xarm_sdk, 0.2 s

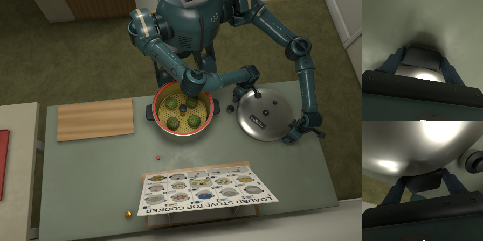R 333 166 795, 0 0 -100, 43 -90 0, 81. L 615 301 795, 1 0 -100, 44 -90 0, 80. Base. Camera 746 -326 1962, -31 13 -94, 36 93 1
right.set_servo_cartesian([333.5, 165.7, 795.5, 180.0, -0.3, 25.5])
right.set_gripper_position(622)
left.set_servo_cartesian([614.6, 300.7, 795.1, 179.9, -0.3, 26.2])
left.set_gripper_position(620)
base.move(0.0, 0.0, 0.0)

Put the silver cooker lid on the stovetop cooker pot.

right.set_servo_cartesian([333.5, 165.7, 814.5, 180.1, -0.3, 25.7])
right.set_gripper_position(531)
left.set_servo_cartesian([614.3, 299.8, 813.6, 179.9, -0.3, 26.3])
left.set_gripper_position(531)
base.move(0.0, -0.2, 0.0)
